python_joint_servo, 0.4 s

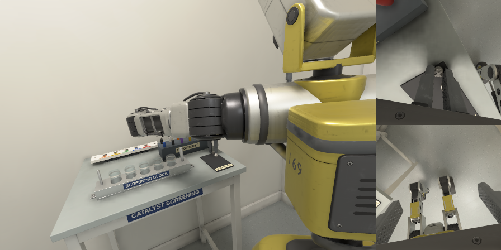R joints 136 33 -105 97 -51 97 -119, 384 -126 279, 0 0 -100, 0 -100 0, 110. L joints 73 60 -74 120 -97 95 46, 377 234 23, 0 0 -100, -22 -98 0, 13. Torso joints 351. Base. Camera -318 195 346, 94 19 -27, 17 -98 -11
right.servo_j([2.376, 0.575, -1.830, 1.692, -0.888, 1.698, -2.069])
right.gripper.move(0.110)
left.servo_j([1.268, 1.040, -1.297, 2.091, -1.695, 1.654, 0.802])
left.gripper.move(0.013)
torso.move(0.351)
base.move(0.000, 0.000, 0.000)

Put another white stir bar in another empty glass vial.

left.servo_j([1.366, 1.046, -1.221, 2.100, -1.571, 1.769, 0.813])
left.gripper.move(0.012)
